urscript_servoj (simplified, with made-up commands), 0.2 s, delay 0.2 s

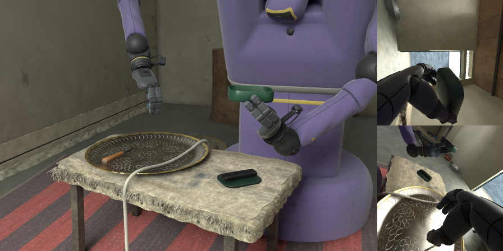R joints -53 75 26 125 57 -12 -10, 376 -375 443, 0 1 -100, 77 64 0, 49, tips 17 8 106, 26 72 106, 7 72 106. L joints 42 -1 -70 51 47 75 89, 537 -48 519, 24 -66 71, -94 -34 1, 71, tips 17 2 106, 26 -85 107, 7 -85 107. Torso joints 15. Camera 1345 117 688, -90 -35 -27, -36 93 -1
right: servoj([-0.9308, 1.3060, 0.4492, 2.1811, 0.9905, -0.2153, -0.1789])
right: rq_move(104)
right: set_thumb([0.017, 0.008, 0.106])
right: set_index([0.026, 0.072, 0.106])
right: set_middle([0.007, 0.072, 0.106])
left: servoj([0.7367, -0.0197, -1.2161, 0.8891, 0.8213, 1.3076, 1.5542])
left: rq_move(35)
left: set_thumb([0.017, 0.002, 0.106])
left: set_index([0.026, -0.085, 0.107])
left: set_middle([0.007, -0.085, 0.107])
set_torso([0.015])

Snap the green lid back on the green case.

right: servoj([-0.5079, 1.2846, 0.0744, 2.2102, 0.7479, -0.3443, 0.0475])
left: servoj([0.6784, 0.1182, -1.2082, 1.0910, 0.8243, 1.2711, 1.5139])
left: rq_move(81)
left: set_thumb([0.021, -0.051, 0.097])
left: set_index([0.026, -0.042, 0.098])
left: set_middle([0.006, -0.060, 0.106])
